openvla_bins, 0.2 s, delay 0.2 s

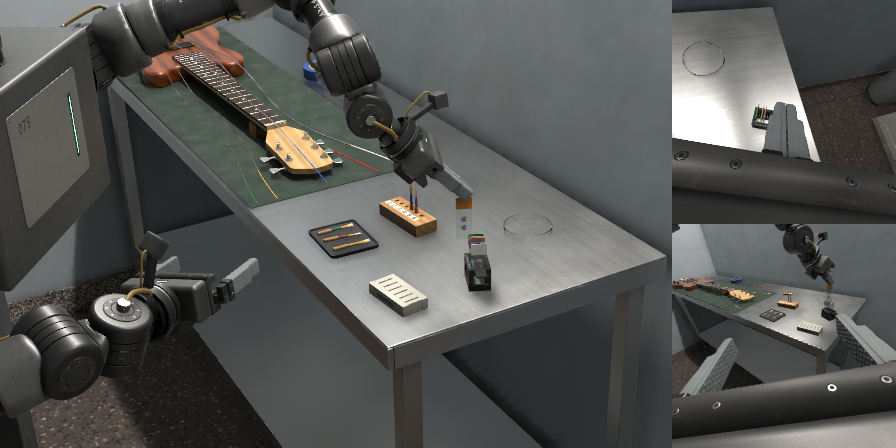R -162 56 1446, 42 -34 84, 90 1 -44, 110. L 203 -53 1787, 74 58 33, 3 46 -89, 0. Camera 959, -5 -89 -46

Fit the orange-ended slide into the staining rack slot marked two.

128 128 128 128 128 128 255 134 134 135 127 129 129 0
